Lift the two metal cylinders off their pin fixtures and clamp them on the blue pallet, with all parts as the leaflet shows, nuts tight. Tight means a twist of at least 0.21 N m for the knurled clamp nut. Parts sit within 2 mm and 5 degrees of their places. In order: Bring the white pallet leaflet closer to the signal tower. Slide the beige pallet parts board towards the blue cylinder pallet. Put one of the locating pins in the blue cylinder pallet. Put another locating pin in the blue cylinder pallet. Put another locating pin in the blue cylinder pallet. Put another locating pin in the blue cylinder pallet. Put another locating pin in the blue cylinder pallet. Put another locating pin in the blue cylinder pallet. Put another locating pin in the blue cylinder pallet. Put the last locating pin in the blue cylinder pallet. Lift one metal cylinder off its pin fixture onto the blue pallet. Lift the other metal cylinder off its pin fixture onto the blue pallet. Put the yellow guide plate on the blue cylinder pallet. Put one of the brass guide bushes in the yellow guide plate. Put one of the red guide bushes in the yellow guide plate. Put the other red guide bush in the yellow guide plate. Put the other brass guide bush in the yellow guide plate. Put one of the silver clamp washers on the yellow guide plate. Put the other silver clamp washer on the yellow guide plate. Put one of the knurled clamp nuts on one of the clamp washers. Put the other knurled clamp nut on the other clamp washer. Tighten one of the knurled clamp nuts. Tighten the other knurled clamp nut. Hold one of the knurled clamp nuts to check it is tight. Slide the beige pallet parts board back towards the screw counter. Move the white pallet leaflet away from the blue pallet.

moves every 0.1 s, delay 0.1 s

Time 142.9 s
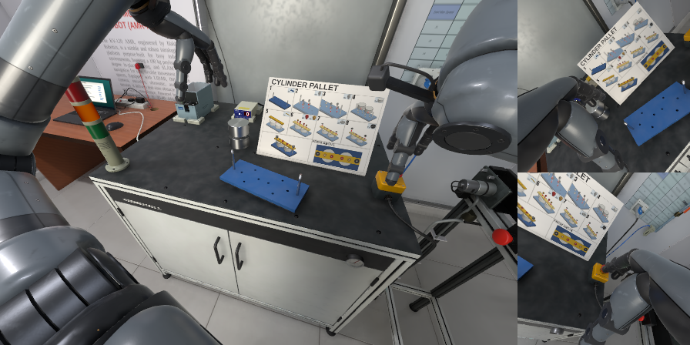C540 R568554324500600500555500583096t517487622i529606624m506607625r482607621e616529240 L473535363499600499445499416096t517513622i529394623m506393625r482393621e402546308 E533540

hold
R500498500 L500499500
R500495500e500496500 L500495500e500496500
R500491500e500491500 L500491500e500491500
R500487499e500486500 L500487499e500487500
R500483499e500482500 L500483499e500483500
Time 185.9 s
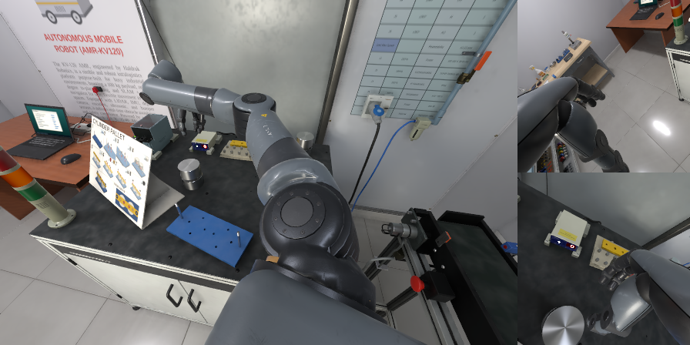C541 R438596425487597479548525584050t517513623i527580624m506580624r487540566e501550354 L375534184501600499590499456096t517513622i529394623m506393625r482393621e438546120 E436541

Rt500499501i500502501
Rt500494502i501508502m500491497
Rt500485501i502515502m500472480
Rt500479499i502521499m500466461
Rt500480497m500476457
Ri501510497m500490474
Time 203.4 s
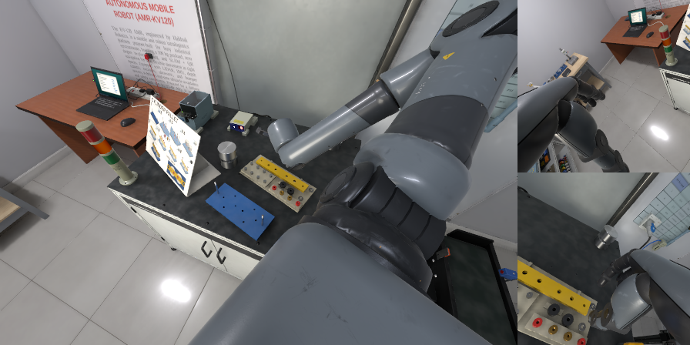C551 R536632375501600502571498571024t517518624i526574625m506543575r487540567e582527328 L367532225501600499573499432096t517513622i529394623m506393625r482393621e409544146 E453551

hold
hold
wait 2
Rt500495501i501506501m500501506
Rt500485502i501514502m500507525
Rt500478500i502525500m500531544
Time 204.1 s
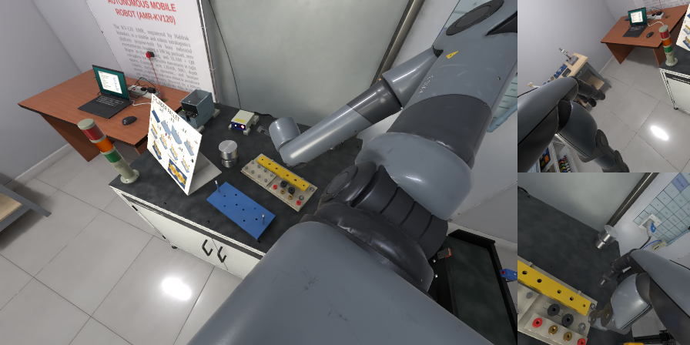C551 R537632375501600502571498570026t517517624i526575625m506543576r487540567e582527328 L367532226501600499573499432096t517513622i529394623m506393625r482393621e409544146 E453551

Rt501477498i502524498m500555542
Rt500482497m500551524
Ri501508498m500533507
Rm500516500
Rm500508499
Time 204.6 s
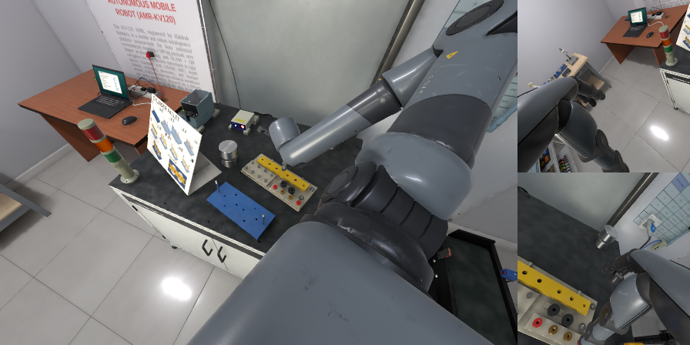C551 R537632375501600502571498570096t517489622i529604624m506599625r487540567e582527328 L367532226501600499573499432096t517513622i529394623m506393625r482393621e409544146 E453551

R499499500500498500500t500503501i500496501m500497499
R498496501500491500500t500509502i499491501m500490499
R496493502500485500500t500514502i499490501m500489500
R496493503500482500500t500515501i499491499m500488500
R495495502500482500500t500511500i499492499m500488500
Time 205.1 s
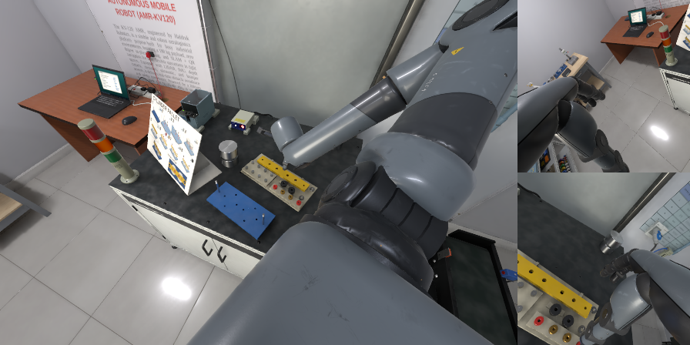C551 R536631376501600502562498578084t517496624i528595626m506597625r487540567e582524326 L367532226501600499573499432096t517513622i529394623m506393625r482393621e409543146 E453551

R495496502500482500500t500509499i499491499m500488500
R495497503500481501500t500510500i499489500m500488500
R496498503500481501500t500511500i499488500m500488500
R495498503500481500500t500511500i499488500m500489500
R495498502500481500500t500509500i500495500m500495500
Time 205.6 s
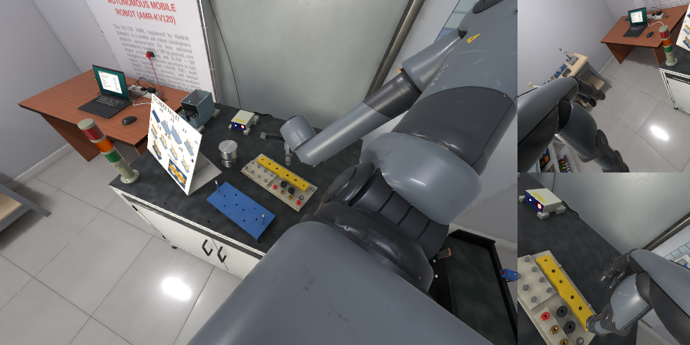C551 R533629377500600502535498594054t517511624i527582625m506580625r487540567e582518322 L367532226501600499573499432096t517513622i529394623m506393625r482393621e409544146 E453551

R495498502500481501500t500502500i500495500m500496500
R495498503500482501500t500502500
R495498503500482500500t500502499m500497499
R495498503500482500500t500501500m500499500
R495498503500481501500t500502500i500498500m500499500
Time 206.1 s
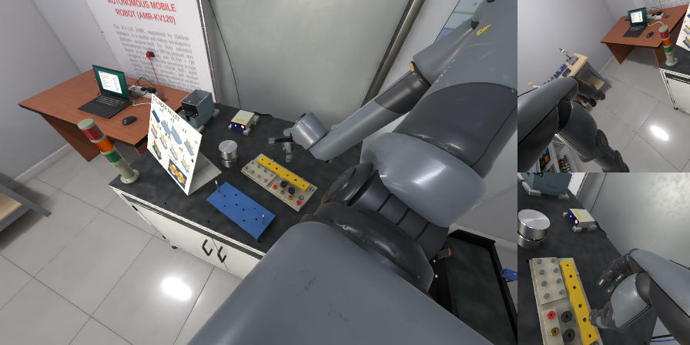C551 R530628379500600502497498600034t517520624i526572625m506571625r487540567e581514319 L367532226501600499573499432096t517513622i529394623m506393625r482393621e409544146 E453551

R495499503500481501500t500507499i500496499m500497499r500500498
R495499503500482501500t500501500i500500499m500501500r500500499
R495498503500481500500i500501500r500500501
R495498503500481500500r500500501
R495499503500481501500t500499500
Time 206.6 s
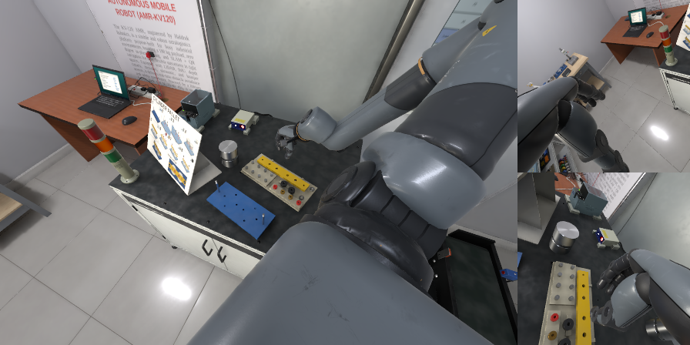C551 R527627380499600502462497593030t517524623i526570624m506570624r487540566e583514318 L367532226501600499573499432096t517513622i529394623m506393625r482393621e409544146 E453551

R495499503500481501500
R495499503500482500500
R495499504500482500500
R494499503499481500500
R493498503499481500500
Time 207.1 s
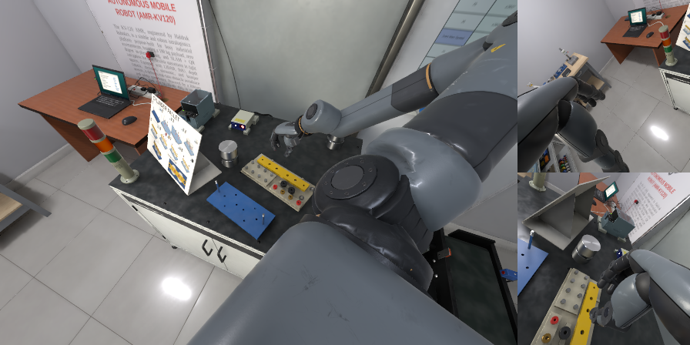C551 R525627382498600502433497574032t517523623i526571625m506571624r487540567e590523316 L367532226501600499573499432096t517513622i529394623m506393625r482393621e409544146 E453551

R494499503500481500500
R494499503501481501500
R494499503500481501500
R495500503500482500500
R496501504500482500500
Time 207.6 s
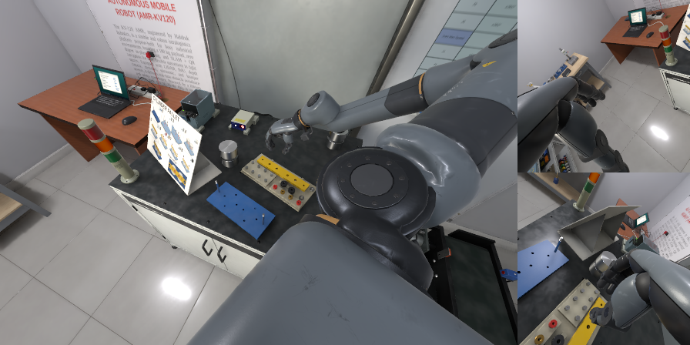C551 R522626383497600501411497546032t517523623i526571625m506571624r487540567e591530319 L367532226501600499573499432096t517513622i529394623m506393625r482393621e409544146 E453551

R495501504500481500500
R495502503500481500500
R495503503500482500500
R495504503500482500500
R495504503500481500500
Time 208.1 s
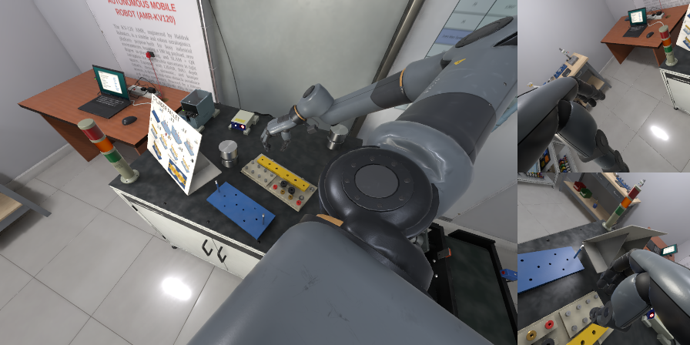C551 R519627385497600500401497513032t517523623i526571625m506571624r487540567e586531326 L367532226501600499573499432096t517513622i529394623m506393625r482393621e409544146 E453551

R495505503500481500500
R495506503499482500500
R495507503499482500500
R495509503500481500500
R495511503500481500500e482512516
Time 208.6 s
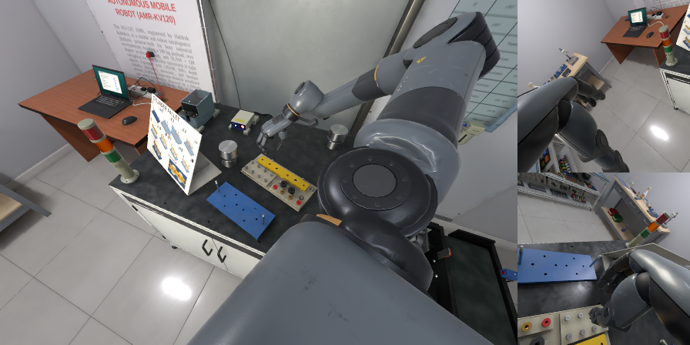C551 R516630387497600499402497478032t517523623i526571625m506571624r487540567e576533335 L367532226501600499573499432096t517513622i529394623m506393625r482393621e409544146 E453551

R495515503500482500500e481514515
R496523502500482500500
R495530502500483501500
R497542501500489500500
R498551501500494500500
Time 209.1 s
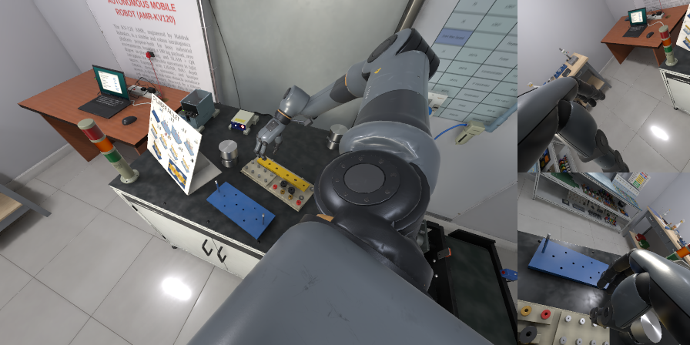C551 R513640388497600498416497446032t517523623i526571625m506571624r487540567e564541344 L367532226501600499573499432096t517513622i529394623m506393625r482393621e409543146 E453551

R499555500
R501553499
R501545499
R500534500
R500524500
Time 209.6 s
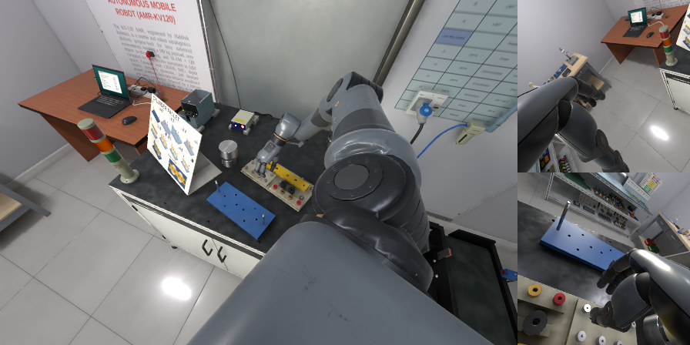C551 R513667388497600497419496442032t517523623i526571625m506571624r487540567e553561348 L367532226501600499573499432096t517513622i529394623m506393625r482393621e409543146 E453551

R500516500
R500508500
hold
hold
hold
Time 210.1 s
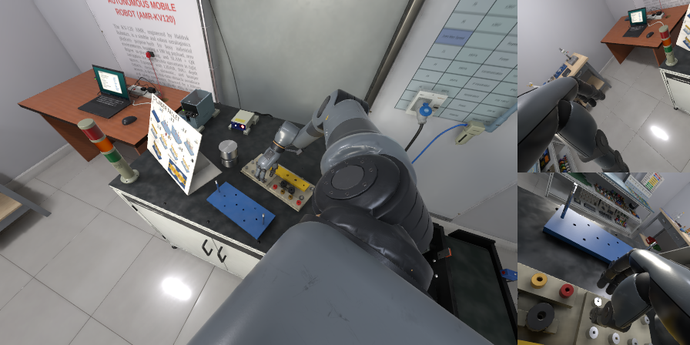C551 R513675388497600498419497442032t517523623i526571625m506571624r487540567e551568347 L367532226501600499573499432096t517513622i529394623m506393625r482393621e409543146 E453551

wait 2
R499502500
R498504500
R497505499
R497505499
R498506499
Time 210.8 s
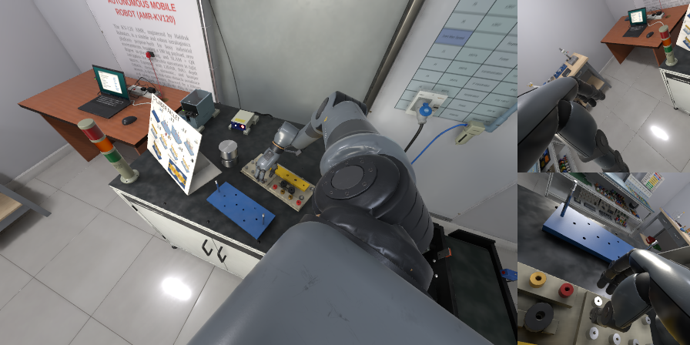C551 R512676388497600498419497442032t517523623i526571625m506571624r487540567e550569347 L367532226501600499573499432096t517513622i529394623m506393625r482393621e409543146 E453551

R499506500
R500506500
R501505500
R500505500
R500505500
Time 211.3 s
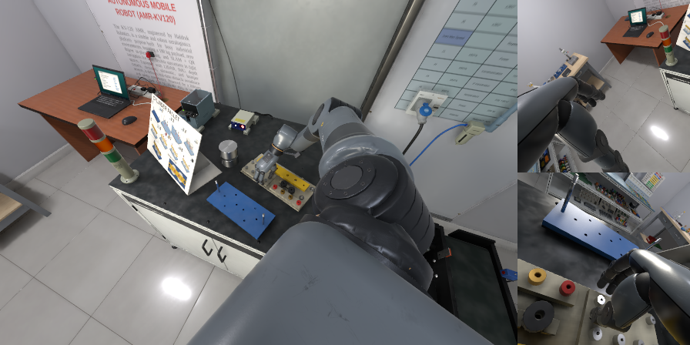C551 R512679388497600498419497442032t517523623i526571625m506571624r487540567e549573346 L367532226501600499573499432096t517513622i529394623m506393625r482393621e409543146 E453551

R500500499
hold
hold
R500500501
hold
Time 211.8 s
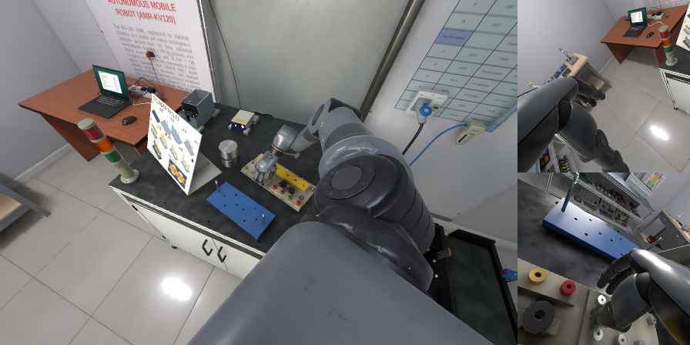C551 R512679388498600498419497442032t517523623i526571625m506571624r487540567e549573346 L367532226501600499573499432096t517513622i529394623m506393625r482393621e409543146 E453551

hold
Rt500503500i500497500m500497500
Rt500504500i500495500m500495500
Rt500504500
R500500500t500504500i500495500m500495500
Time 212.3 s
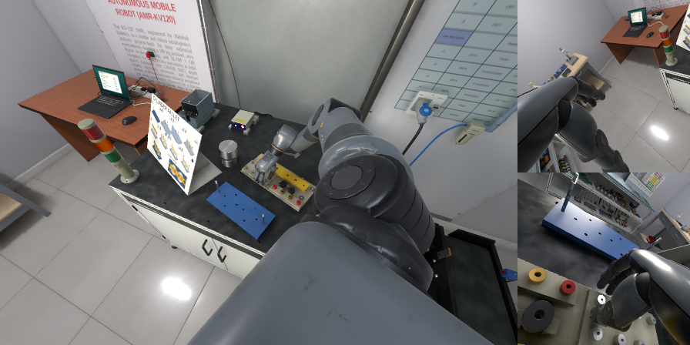C551 R512679388497600498419497442027t517525623i525568625m506569624r487540567e549573347 L367532226501600499573499432096t517513622i529394623m506393625r482393621e409543146 E453551

Rt500503500i500495500m500495500
Rt500503500i500495500m500495500
Rt500503500i500495500m500495500
Rt500504500i500495500m500495500
Rt500504500i500495500m500495500
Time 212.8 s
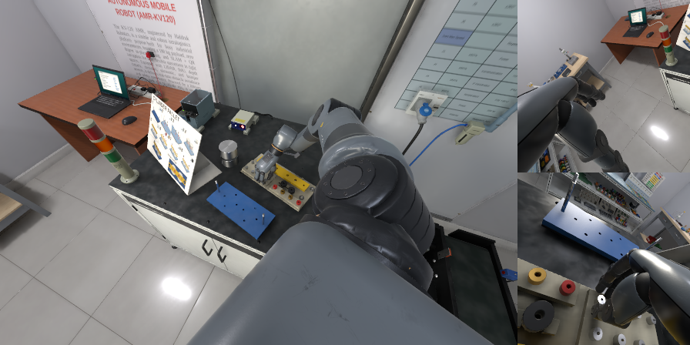C551 R512679388497600498419497442015t517529623i525561625m506561625r487540567e549573347 L367532226501600499573499432096t517513622i529394623m506393625r482393621e409543146 E453551

Rt500504500i499495500m500495500
Rt500499500i499495500m500495500
Ri500499500m500495500
Rt500504499i500497499m500499499
Rt501511497i500496498m500499498r500500498
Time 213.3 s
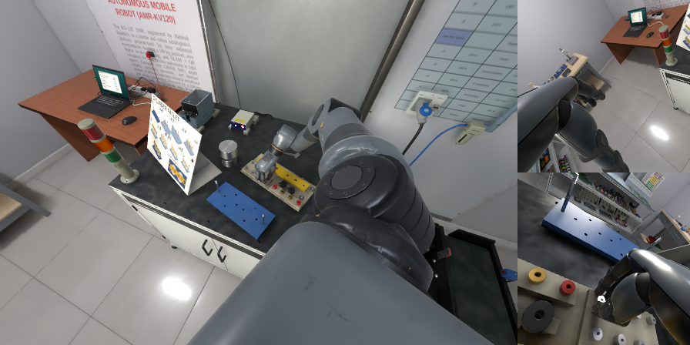C551 R512679388497600498419497442008t517530624i524556625m506554625r487540567e549573347 L367532226501600499573499432096t517513622i529394623m506393625r482393621e409543146 E453551

Rt501512497i500495498m500498498r500500497
hold
Rr500500497
Rr500500497
Rm500496498r500500497
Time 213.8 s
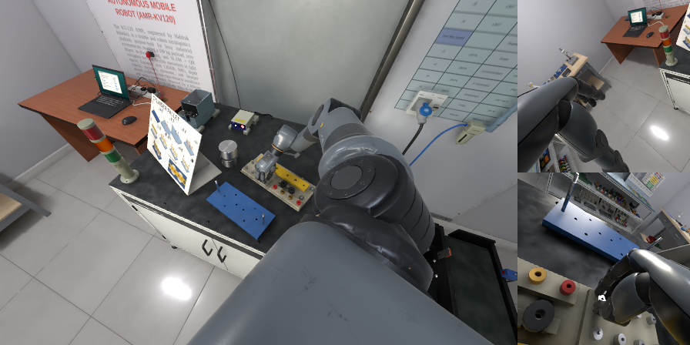C551 R512680388497600498419497442006t517534623i524556625m506555624r487540564e548573346 L367532226501600499573499432096t517513622i529394623m506393625r482393621e409543146 E453551

hold
Rr500500497
R500498500
R500493500
R499487500500501500500r500501498
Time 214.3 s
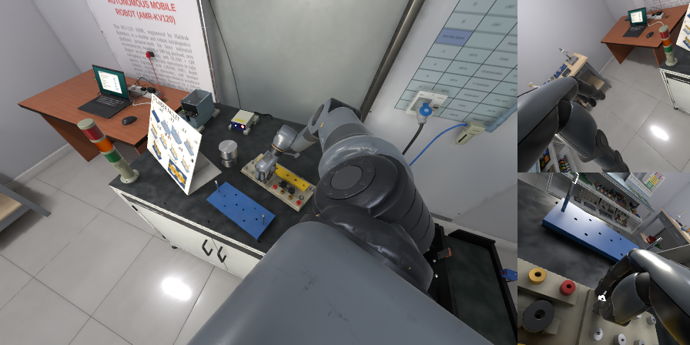C551 R512679388497600498419497442005t517534623i524556625m506555624r487540559e549573346 L367532226501600499573499432096t517513622i529394623m506393625r482393621e409543146 E453551

R497482499500504500500
R495481498500507500500
R492486496500512500500i500494498r500501499
R489492494500517500500
R488495493500519500500
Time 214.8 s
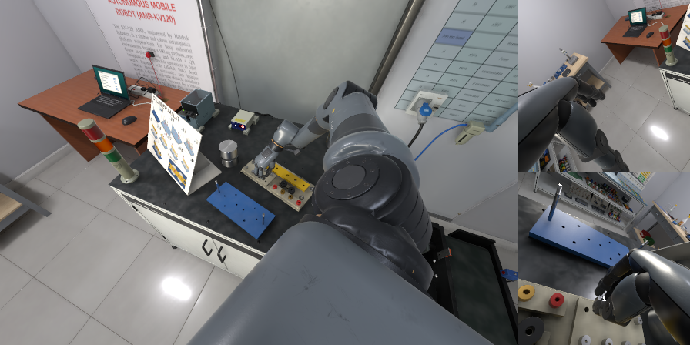C551 R509671388497600499413497451005t517534623i524556625m506555624r487541557e554563348 L367532226501600499573499432096t517513622i529394623m506393625r482393621e409543146 E453551

R488497494500519500500
R488498494500518500500
R487498494500518500500
R487497494500519500500
R488498494500519500500
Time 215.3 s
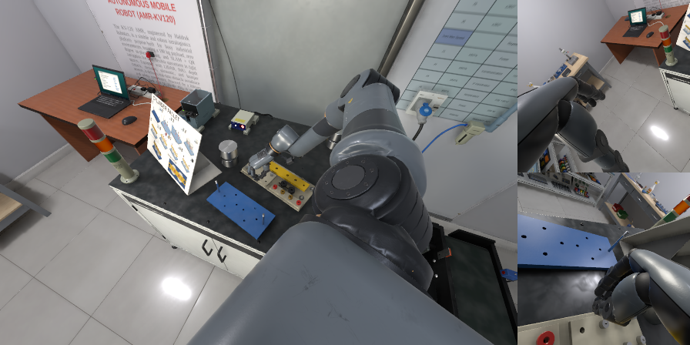C551 R504670385497600499402497480005t517534623i524556625m506555624r487542557e561557346 L367532226501600499573499432096t517513622i529394623m506393625r482393621e409543146 E453551

R488499494501518501500t501510497r500501500
R487498494501518501500t501509498
R487498494500519500500
R487499493500518500500t501510497i499493497
R488500493500517500500t501509498i500494498
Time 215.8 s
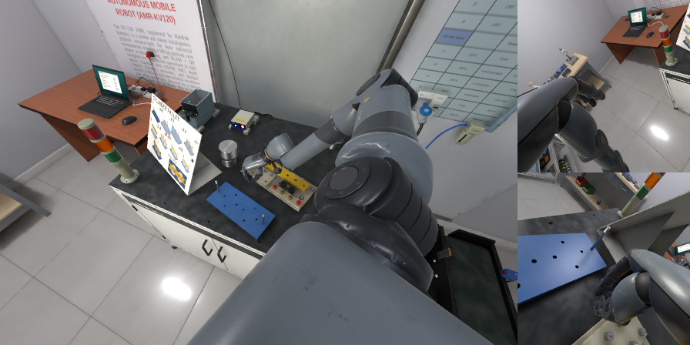C551 R496669381497600500402497519005t517534623i524556625m506555624r486543557e568557343 L367532226501600499573499432096t517513622i529394623m506393625r482393621e409543146 E453551

R490499495501517500500t501511496i499493497m500496498
R490498496501517500500t501512496m500495498
R489498497501518500500
R487498496501519500500t501510497m500496498
R487498496501519500500t501511497m500495498
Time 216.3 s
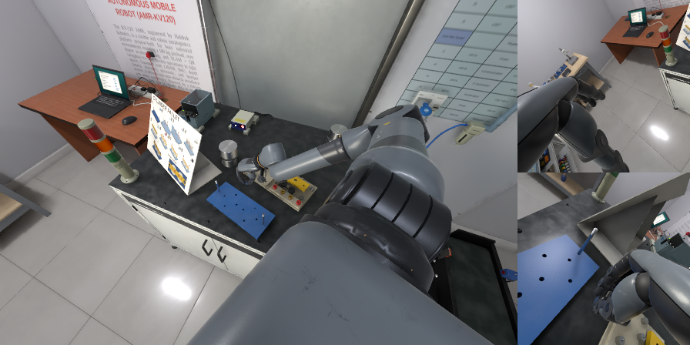C551 R490669378498600501413498549005t517534623i524556624m506555624r486543557e578571334 L367532226501600499573499432096t517513622i529394623m506393625r482393621e408543146 E453551

R487498496501519500500t501512497
R487499494500519500500
R487499494500518500500
R487499495501518500500
R487499494501518500500e488523493
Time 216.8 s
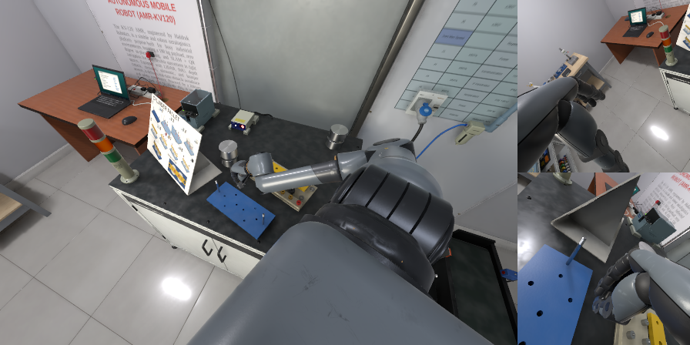C551 R484668375498600501435498576005t517534623i524556624m506555624r486543557e579586326 L367532226501600499573499432096t517513622i529394623m506393625r482393621e409543146 E453551

R487499494500518500500
R487499494500518500500
R487500494500519499500
R487500494500519499500t501510497
R487500494500518500500t501511497
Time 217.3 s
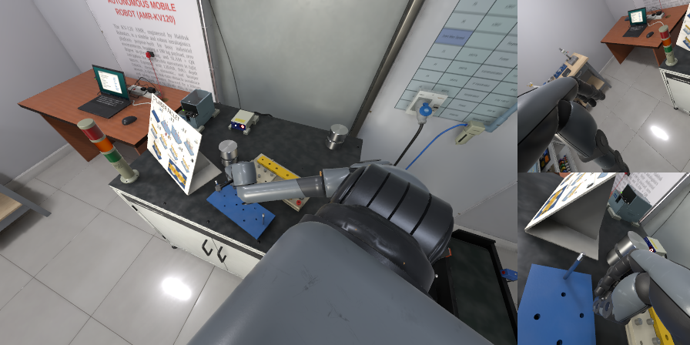C551 R477668372499600502465498594005t517534623i524556624m506555624r486543557e571598322 L367532226501600499573499432096t517513622i529394623m506393625r482393621e409543146 E453551

R488502495500518500500t501512496
R487502495500518500500t501508497i500494498m500496498
R488502494500519499500t501509497
R488502494501518499500t501508497e472513496
R489506495500515499500t501509497
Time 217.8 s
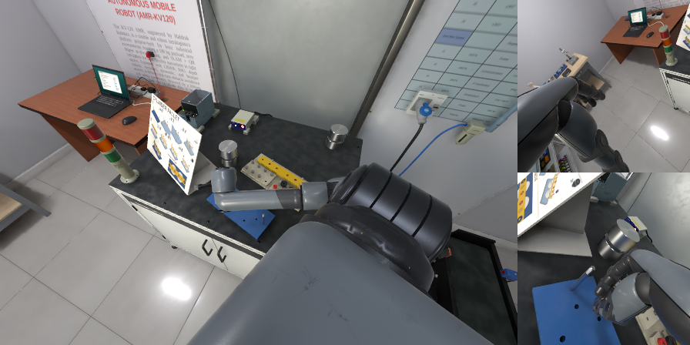C551 R471669369500600502499498600005t517534623i524556624m506555624r486543557e558609318 L367532226501600499573499432096t517513622i529394623m506393625r482393621e409543146 E453551

R493509497500511500500t501510497
R496507498500506500500t501509498i500495499m500497499
hold
hold
R501500500t501508498m500496498
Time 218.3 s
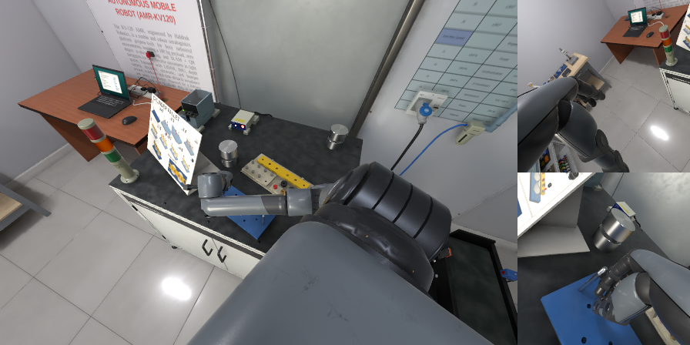C551 R467672368501600502517498599005t517534623i524556625m506555625r486543557e550612317 L367532226501600499573499432096t517513622i529394623m506393625r482393621e409543146 E453551

hold
R500502500
R499504500
R499505500
R499505501
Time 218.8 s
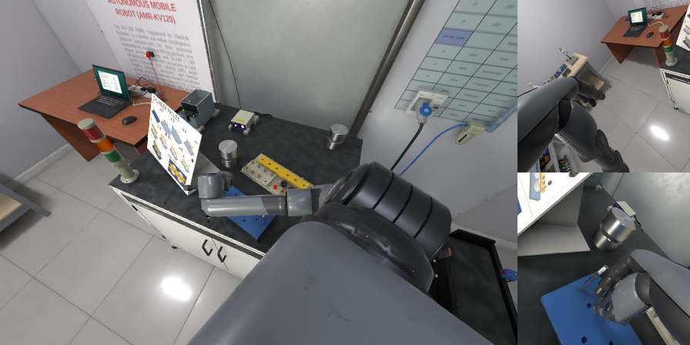C551 R467673368501600502517498599005t517534623i524556625m506555624r486543557e549612317 L367532226501600499573499432096t517513622i529394623m506393625r482393621e409543146 E453551

R500505500
R500505500
R501505500
R500505500
R500505499
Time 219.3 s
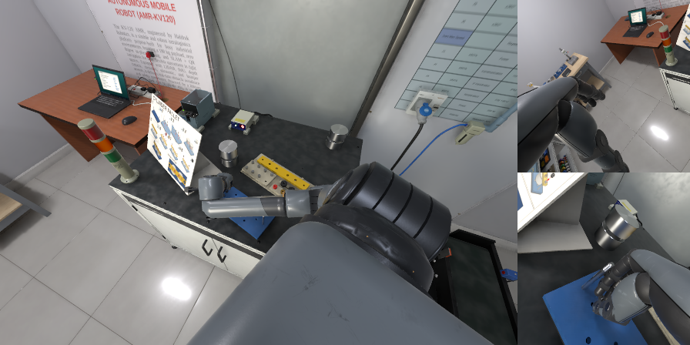C551 R467676368501600502517498599005t517534623i524556625m506555624r486543557e548613316 L367532226501600499573499432096t517513622i529394623m506393625r482393621e409543146 E453551

R500505500
R500505500
R500505500
R500505500
R500504500
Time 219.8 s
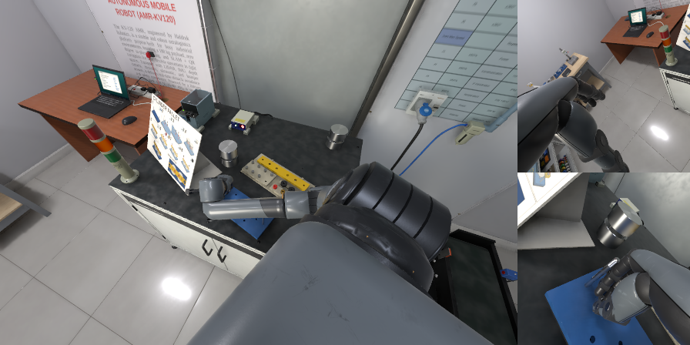C551 R467678368501600502516498599005t517534623i524556625m506555624r486543557e548613316 L367532226501600499573499432096t517513622i529394623m506393625r482393621e409543146 E453551

R501503500
hold
Rt501510497i500494497
Rt501511496i499493497m500496498
Rt501510497i500494498
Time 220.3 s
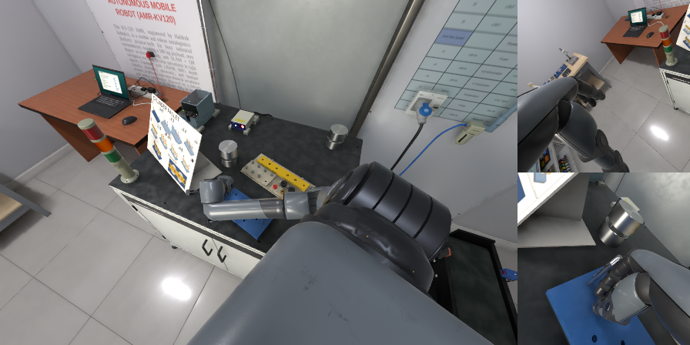C551 R467679368501600502516498599005t517534623i524556625m506555624r486543557e548614316 L367532226501600499573499432096t517513622i529394623m506393625r482393621e409543146 E453551

Rt500504499i500498499m500499499
R500500501t500499500i500501500m500501500
Rt500498500i500501500m500501500
R500499500t500498500i500502500m500502500
R500495500t500498500i500503500m500503500
